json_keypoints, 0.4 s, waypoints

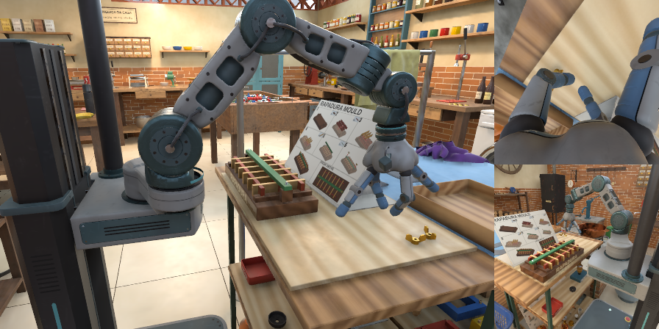R 583 -200 880, 11 -3 -99, -4 100 -4, 16, tips 0 -18 157, 124 0 138, 0 17 157, -124 0 138. Base. Camera 123 -736 1187, 22 92 -31, 97 -23 -1
{"arm": {"points": [569.7, -195.8, 998.8, 584.0, -217.8, 880.4, 582.5, -182.0, 879.0], "thumb": [0.0, -17.7, 157.3], "index": [124.2, 0.0, 137.8], "middle": [0.0, 17.2, 157.2], "ring": [-124.1, 0.0, 138.0]}, "base": [0.0, 0.0, 0.000]}

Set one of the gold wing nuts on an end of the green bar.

{"arm": {"points": [635.9, -230.5, 950.4, 647.9, -253.3, 831.9, 658.8, -219.4, 831.8], "thumb": [0.0, -17.8, 157.1], "index": [124.1, 0.0, 137.9], "middle": [0.0, 17.5, 157.1], "ring": [-124.5, 0.0, 138.2]}, "base": [-0.1, 0.0, -0.001]}
